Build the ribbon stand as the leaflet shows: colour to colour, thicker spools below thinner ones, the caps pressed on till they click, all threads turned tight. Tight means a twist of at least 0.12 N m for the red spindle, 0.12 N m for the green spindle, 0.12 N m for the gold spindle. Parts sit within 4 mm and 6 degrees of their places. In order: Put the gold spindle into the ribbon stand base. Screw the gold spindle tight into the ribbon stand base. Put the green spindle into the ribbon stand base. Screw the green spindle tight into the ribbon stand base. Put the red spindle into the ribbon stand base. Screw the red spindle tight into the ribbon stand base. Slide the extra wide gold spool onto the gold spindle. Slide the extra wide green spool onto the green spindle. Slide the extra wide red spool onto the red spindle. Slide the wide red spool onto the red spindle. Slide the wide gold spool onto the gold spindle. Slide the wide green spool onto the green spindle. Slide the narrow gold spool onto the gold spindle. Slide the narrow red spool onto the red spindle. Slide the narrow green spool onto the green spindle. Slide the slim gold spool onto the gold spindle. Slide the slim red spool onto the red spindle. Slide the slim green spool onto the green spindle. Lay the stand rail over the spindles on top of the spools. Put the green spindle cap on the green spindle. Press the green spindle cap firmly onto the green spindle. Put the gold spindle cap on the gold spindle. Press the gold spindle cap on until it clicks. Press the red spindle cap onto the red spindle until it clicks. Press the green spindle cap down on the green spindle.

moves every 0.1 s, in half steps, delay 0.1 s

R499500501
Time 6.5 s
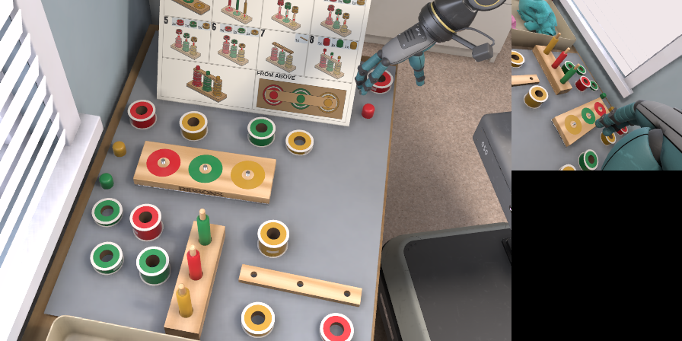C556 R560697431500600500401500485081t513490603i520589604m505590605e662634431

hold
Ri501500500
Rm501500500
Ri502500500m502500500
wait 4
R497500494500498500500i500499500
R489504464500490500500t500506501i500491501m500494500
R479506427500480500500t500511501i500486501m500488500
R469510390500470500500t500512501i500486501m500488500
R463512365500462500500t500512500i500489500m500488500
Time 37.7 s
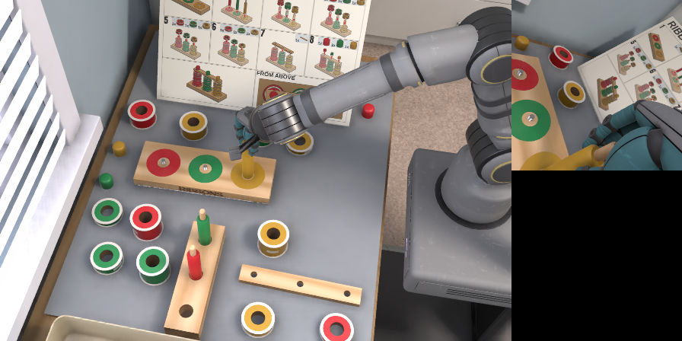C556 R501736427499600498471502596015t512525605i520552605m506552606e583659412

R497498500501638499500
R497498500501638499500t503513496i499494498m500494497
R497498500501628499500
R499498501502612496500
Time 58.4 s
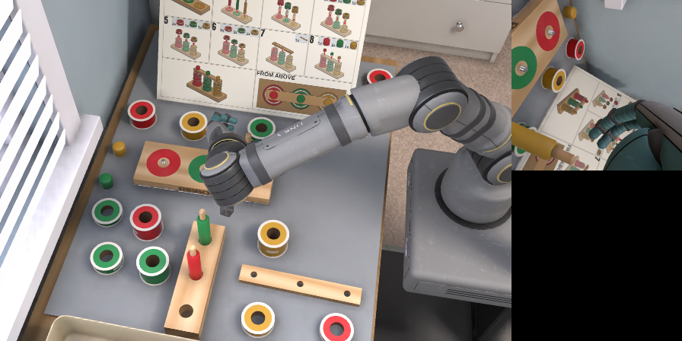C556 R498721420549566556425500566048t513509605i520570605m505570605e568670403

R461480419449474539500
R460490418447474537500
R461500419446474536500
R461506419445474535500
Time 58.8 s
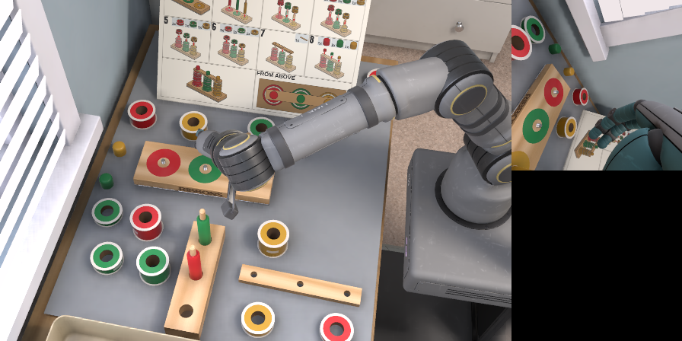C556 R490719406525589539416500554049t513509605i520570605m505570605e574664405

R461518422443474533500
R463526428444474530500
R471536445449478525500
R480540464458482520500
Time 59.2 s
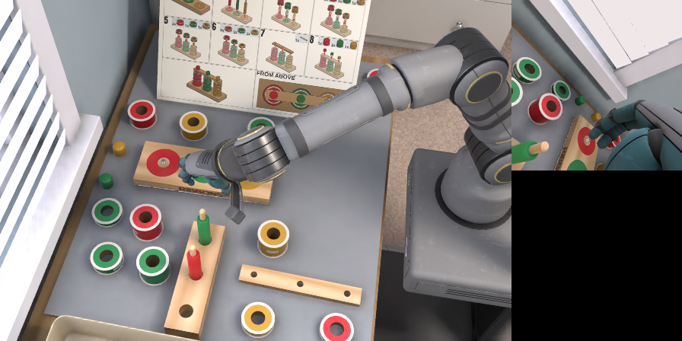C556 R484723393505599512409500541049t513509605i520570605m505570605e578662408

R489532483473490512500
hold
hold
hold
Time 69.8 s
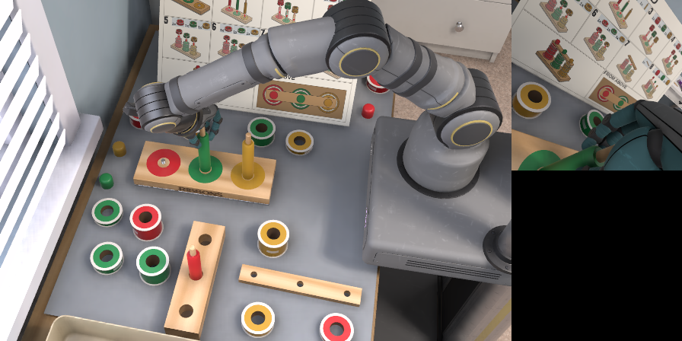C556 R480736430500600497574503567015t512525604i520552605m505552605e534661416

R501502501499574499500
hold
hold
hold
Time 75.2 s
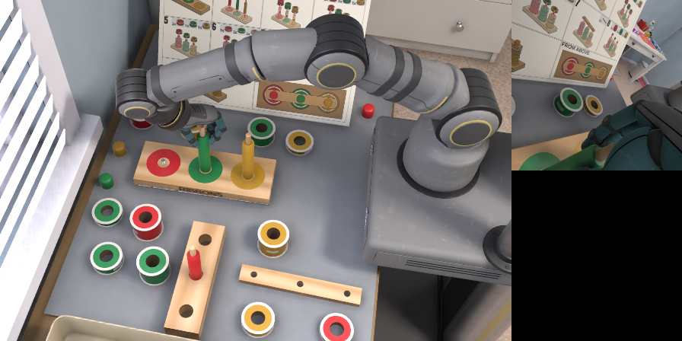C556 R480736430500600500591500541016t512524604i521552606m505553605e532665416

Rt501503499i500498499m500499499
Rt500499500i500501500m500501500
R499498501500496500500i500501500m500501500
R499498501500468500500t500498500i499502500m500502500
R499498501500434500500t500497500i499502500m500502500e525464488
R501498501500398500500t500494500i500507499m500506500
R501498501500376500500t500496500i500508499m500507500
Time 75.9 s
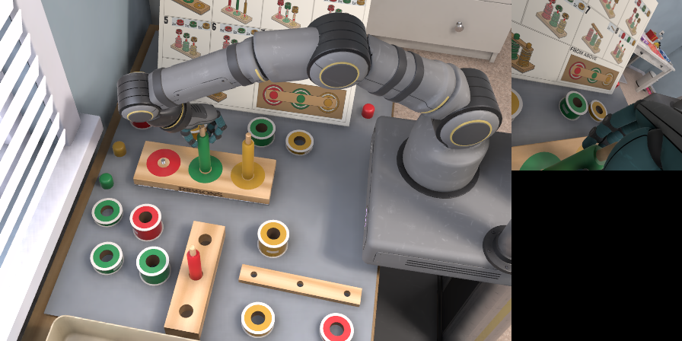C556 R480736430500600500580500560021t512522604i520555606m505555605e535660414

R500498500500362500500i500505500m500505500
R500498500501358501500
R501498499500356500500
R503498500500356500500
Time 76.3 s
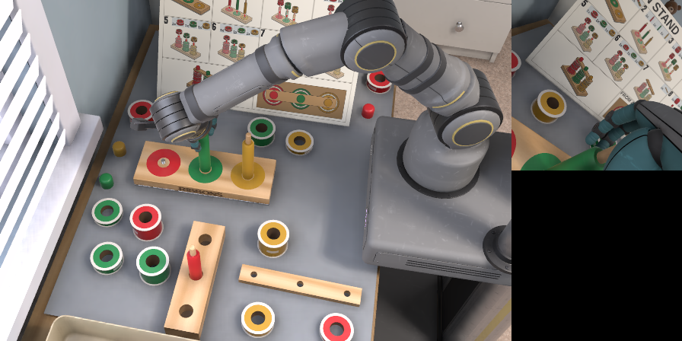C556 R480736430500600500515500599030t512518604i520561606m505561605e547647413

R503498500500354500500
R503500500499358501500
R501500499499370501500
R503500500499388501500
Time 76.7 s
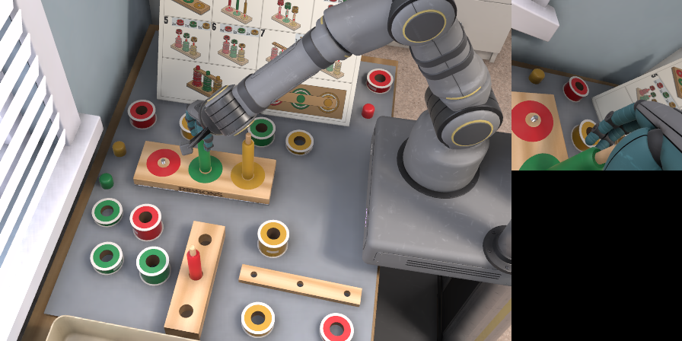C556 R480736430500600500438501578030t512518604i520561606m505561605e560639417

R501498501499426501500
R500498503499462501500
hold
hold
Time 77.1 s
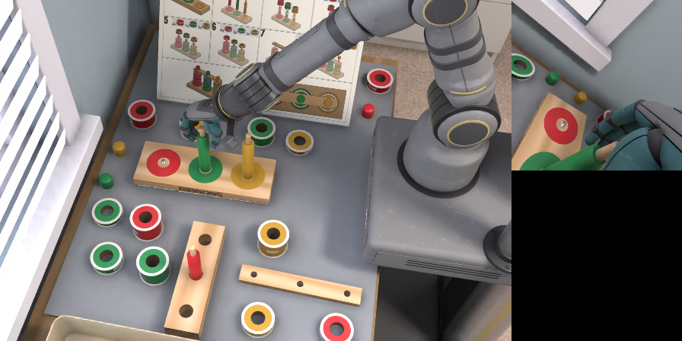C556 R480736430500600500411500546030t512518604i520561606m505561605e564637420

R499498501500500500500
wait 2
R500500503
Rt501505501i500494500m500494500
R500502503t501510501m500490500
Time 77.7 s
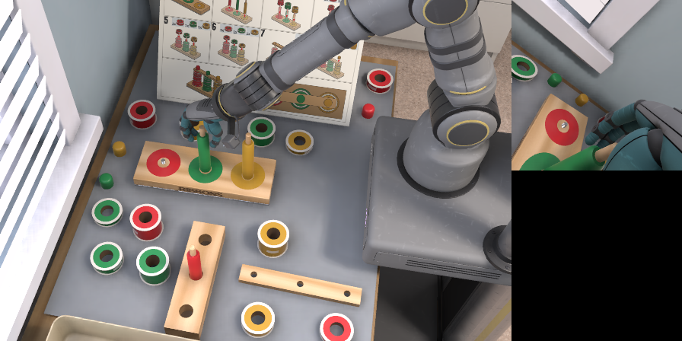C556 R480736430500600500411500546030t512518604i520561606m505561605e564637420

Rt501504500i500494500m500495500
Rt500505500i500494500m500495500
Rt500504498i500497499m500499499
Rt501509497i499496498m500496498
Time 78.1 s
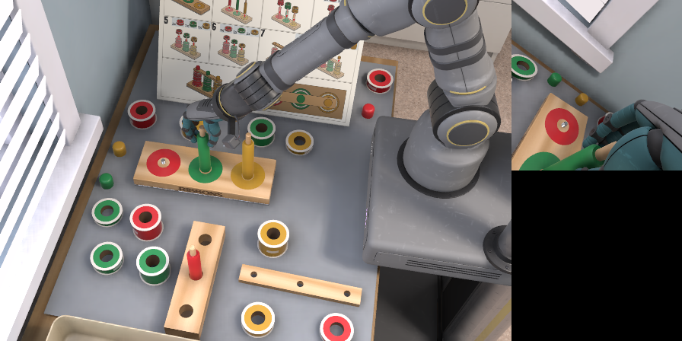C556 R480736430500600500411500546018t513523605i520554606m505554606e563637420

Rt501514496i499494498m500495498
Rt501514496m500495498
R500498503501518501500
R500500503501548501500i499494498m500495498
R499500501500584500500
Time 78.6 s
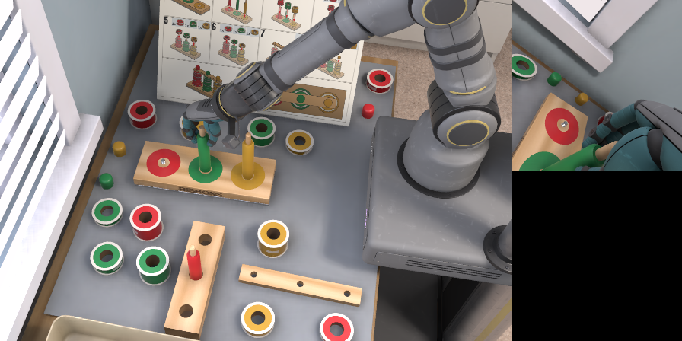C556 R480736430500600500412500547016t513525604i520553605m505553605e563637419

R499500501500614500500e450524481
R499498501500632500500
R500498503500642500500
R500500503500644500500
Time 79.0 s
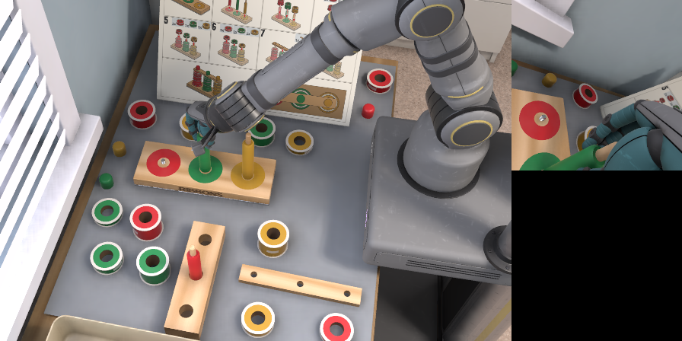C556 R480736430499600499460500592015t511524604i520552605m505552605e553642415

R500500503500646500500t504514496i499496499
R501500501501644499500
R501498501500644497500
R500498503499638499500
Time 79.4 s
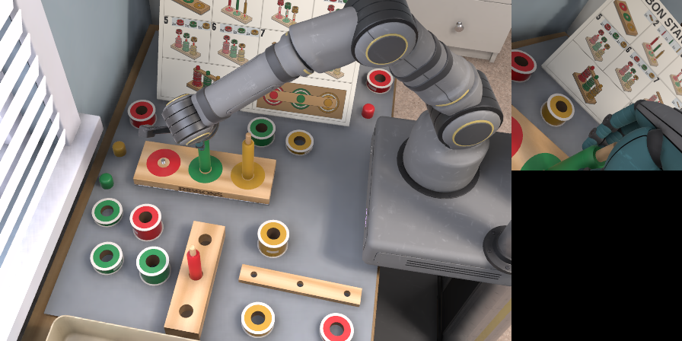C556 R480736430499600500540500592015t511525604i520552605m505552605e540654413

R500498503499624499500
R500498503499594499500
R500498503499556499500
hold
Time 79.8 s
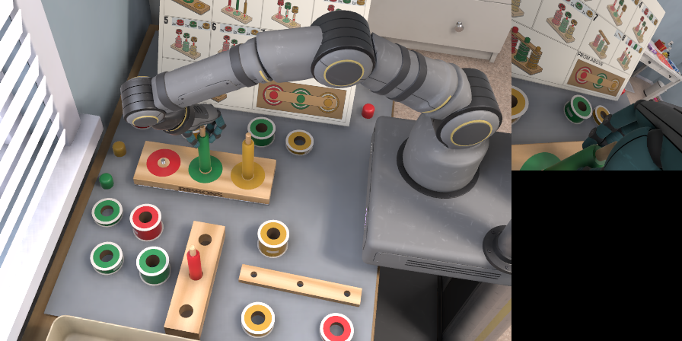C556 R480736430500600500588500547015t511525604i520553605m505553605e532664415

Rt505513496i499494498
hold
hold
R500500503t502507498i500497499m500497499
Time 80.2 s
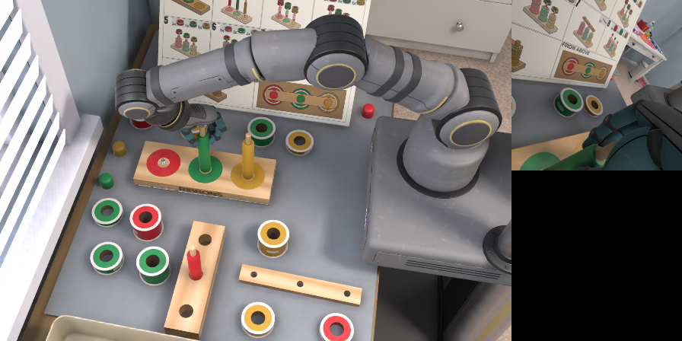C556 R480736430500600500591500542015t512525604i520553605m505553605e532665416

Rt499500500i500500501m500500501
Rt499499500i500501500m500501500
R501498501500496500500t500498500i500502500m500502500
R501498501500470500500t500498500i500502500m500503500
R501498501500436500500t500498500i500503500m500503500
R501500501500398500500t501495500i500506500m500505500e543440485
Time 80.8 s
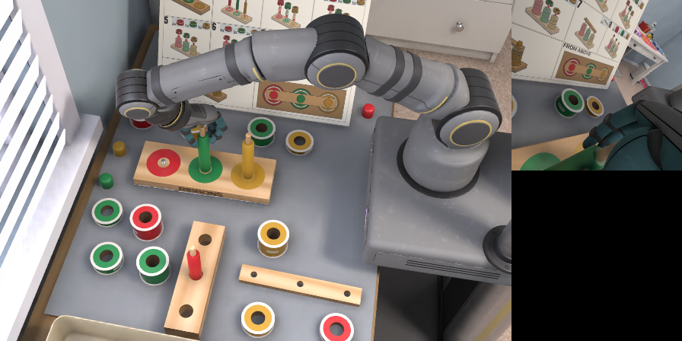C556 R480736430500600500587500549021t512522604i520555606m505556605e533662415

R500498500500374500500t501496500
R500498500500362500500
R500498500500358500500m500502500
R501498499500356500500m500501500
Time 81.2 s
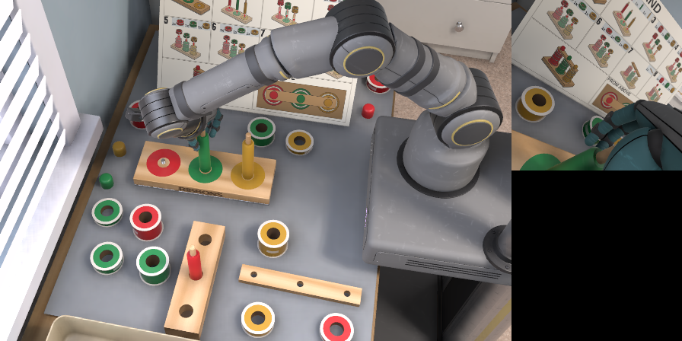C556 R480736430500600500535500594030t512518604i520560605m505560605e543650413

R501498499500356500500
R501498499500356500500
R501500499499358501500
R503500500499368501500
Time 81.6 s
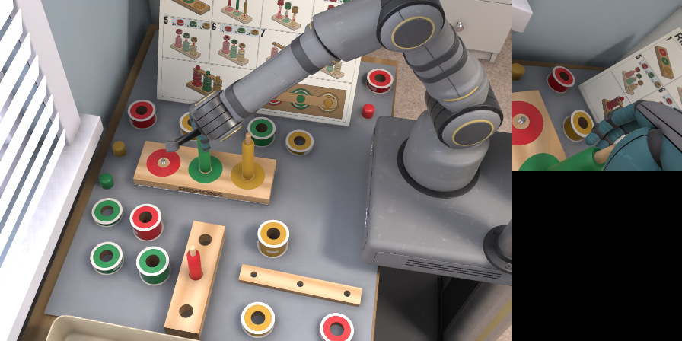C556 R480736430500600500455500589030t512518604i520561605m505561605e557640416

R503500500499388501500
R501498501499426501500
hold
hold
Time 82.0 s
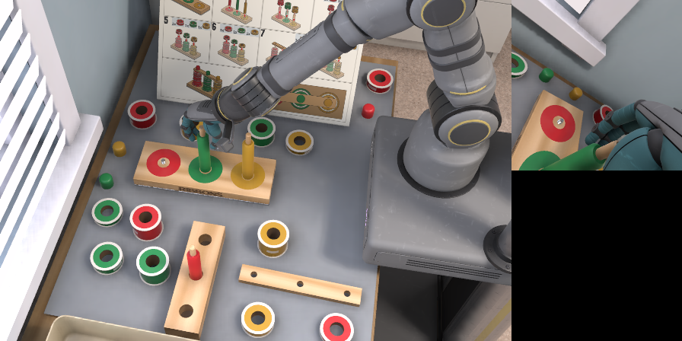C556 R481736430500600500413500549030t512518604i520561605m505561605e563637419

R499500501500498500500
hold
hold
hold
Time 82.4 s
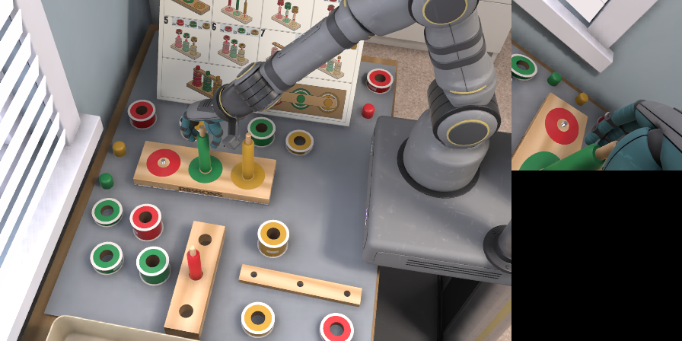C556 R480736430500600500411500546030t512518604i520561605m505561605e563637420

Rt500505500i500495500m500495500
R500500503500498500500
Rt500505500i500494500m500495500
Rt500505500i500494500m500495500
R499498501t500504500i500495500m500495500
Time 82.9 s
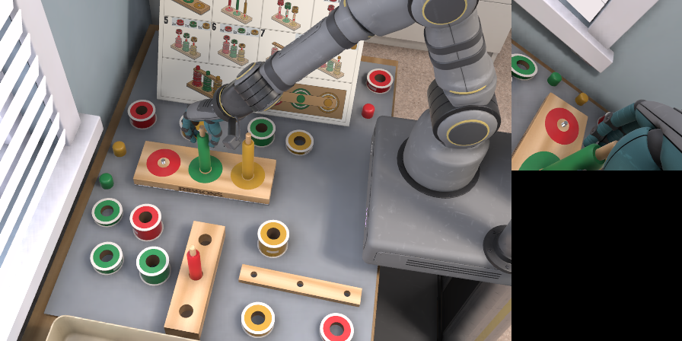C556 R480736430500600500411500546020t513523604i520555606m505556605e563637420

Rt500502500i500499500
Rt501504499i499497499m500499499
R499500501500506500500t501509497i499495498m500498498
R499500501500532500500
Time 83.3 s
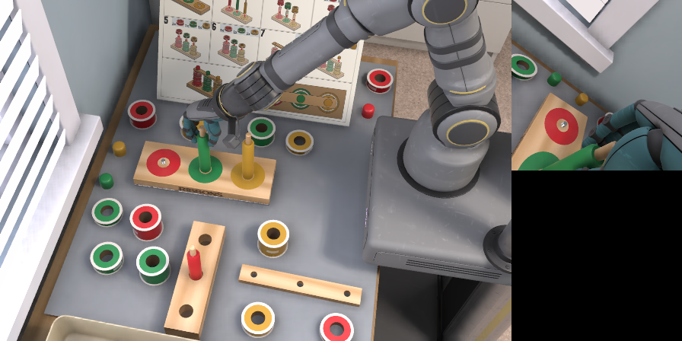C556 R480736430500600500411500545018t512523605i520554606m505553606e563637420

R499500501500566500500t501510497i499494498m500496498
R499498501500602500500m500496499
R499498501501626501500t502512497i499494498m500496499
R499498501501638501500t503513496i499494498m500496499
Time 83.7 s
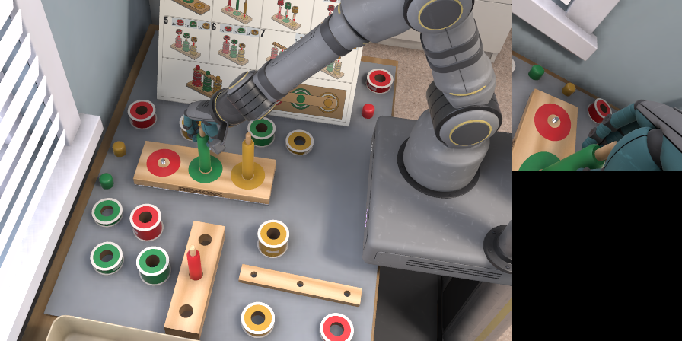C556 R480736430500600499428501569016t511524604i520552605m505552604e560638417

R500498500501644501500t504515496i499494499m500496499e419554480
R500498500500646500500
R501498501500646500500
R500500503499646499500i499494498m499495498
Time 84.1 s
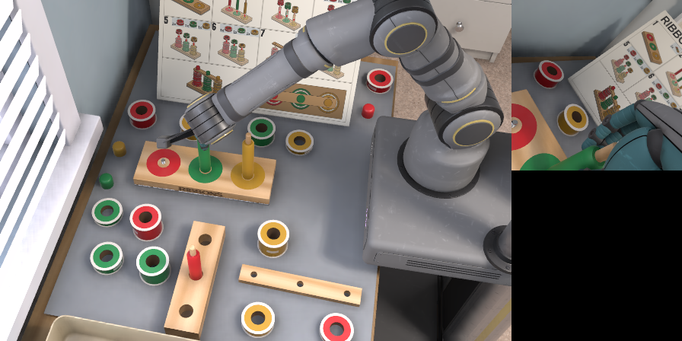C556 R480736430499600500500500600015t511524604i520551605m506552605e548646413

R500500503499642499500
R499500501499630499500
R499498501499612499500
R499498501499576499500
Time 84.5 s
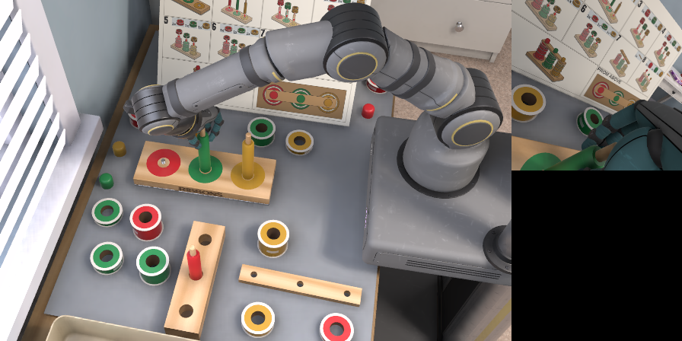C556 R480736430499600500578501563015t511525604i520552605m505552605e534661414

R500498503
hold
R500498503500504500500
hold
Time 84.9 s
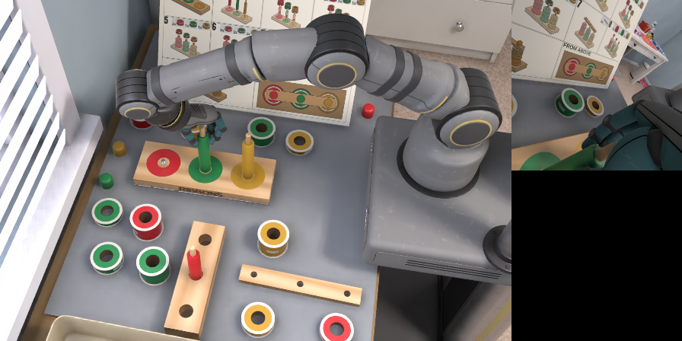C556 R480736430500600500591500542015t511525604i520552606m505552605e532664416

Rt505514496i499492498
R500500503t503507498i499496499m500497499
R500500503500502500500t499500500i499500500m500499500
Rt500499500i500501500m500501500
R501500501t500499500i500502500m500502500
R501500501500484500500t501498500i500502500m500503500
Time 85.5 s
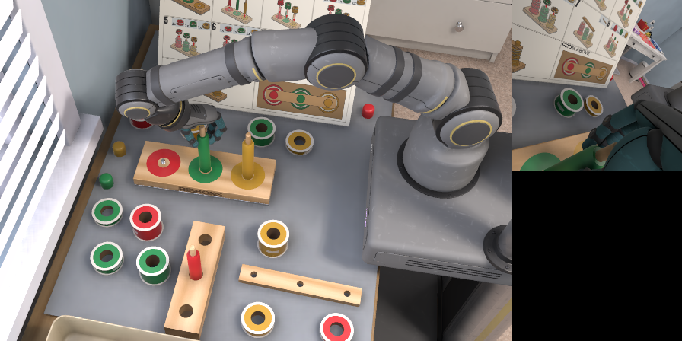C556 R480736430500600500591500541018t511523604i520553606m505553605e532665416

R501500501500452500500t501498500i500503500m500503500
R501498501500416500500t501494500i500507500m500506500
R500498500500386500500t501495500e550434484
R500498500500368500500t501497500
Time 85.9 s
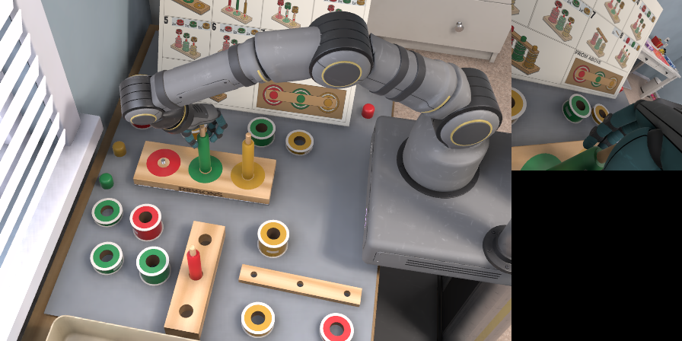C556 R480736430500600500575500566026t512520604i520558606m505558605e536658413

R500498500500358500500
R501498499500354500500
R501498499500354500500m501500500
R501498499500356500500
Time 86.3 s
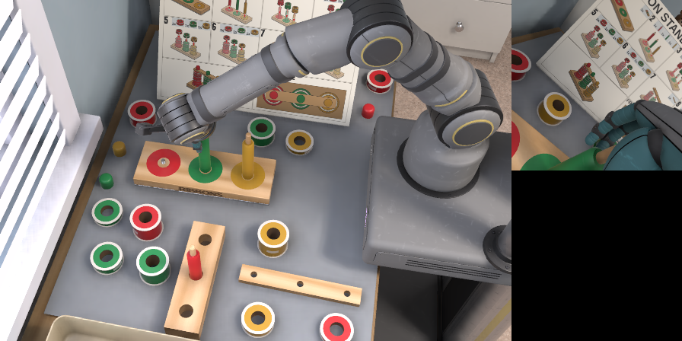C556 R480736430500600500505500600031t512518604i520561606m505561605e549646413

R500498500500356500500i500499500
R503500500500364500500
R503500500500376500500
R503500500499406501500
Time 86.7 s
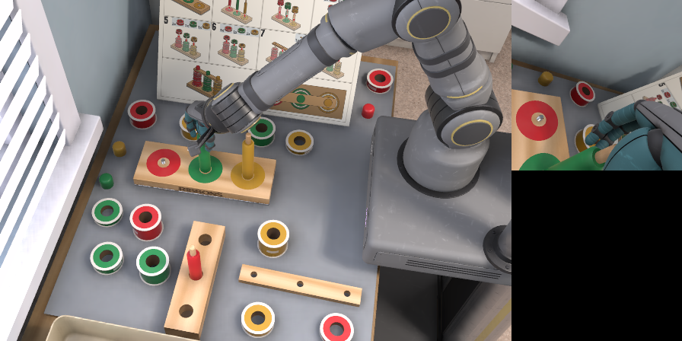C556 R480736430500600500431500572030t512518604i520560606m506561605e561638418

R500498503499444501500
hold
hold
hold
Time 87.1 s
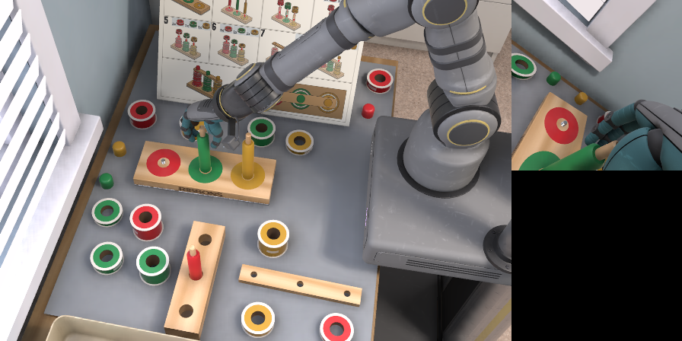C556 R480736430500600500411500546030t512518604i520560606m506561605e563637420

hold
R499500501t500503500i500496500m500497500
Rt500505500i500493500m500495500
Rm500495500
Rt500505500i500494500m500495500
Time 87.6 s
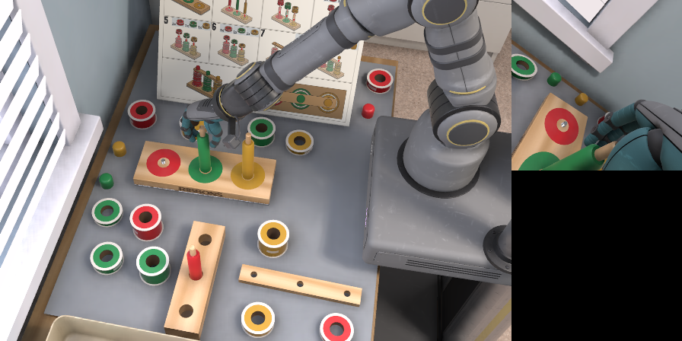C556 R480736430500600500411500546024t512521604i520556606m506557605e563637420

Rt500504500m500495500
Rt500502500
Rt501504499i499496499m500499499
R500500500500506500500t501509497i499493497m499497498
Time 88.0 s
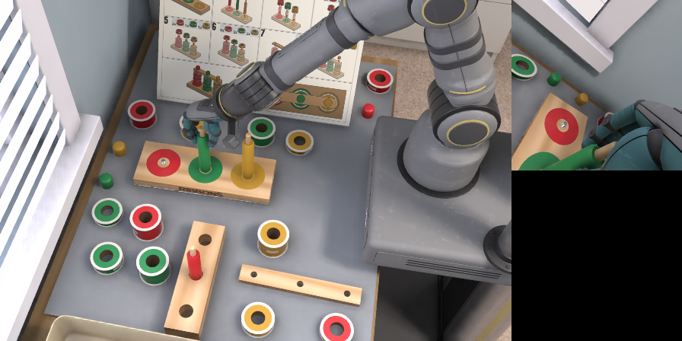C556 R480736430500600500411500546018t512523605i520553606m506553606e563637420

R500500500500532500500
R500500500500566500500t501510498i499492498m500496499
R499498501500602500500t501510498
R499498501500626500500
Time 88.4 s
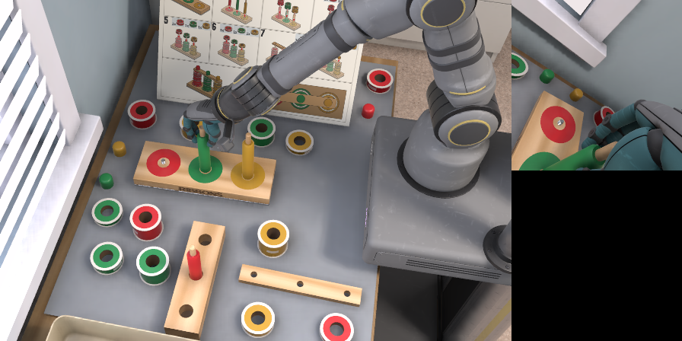C556 R480736430500600499423500564016t512524604i520552606m505552605e560638417

R500500500500638500500t503511497m500496499
R500500500501642499500t504514496e419556480
R500500500501644499500t504515495i499493497m499496498
R500500500501644499500
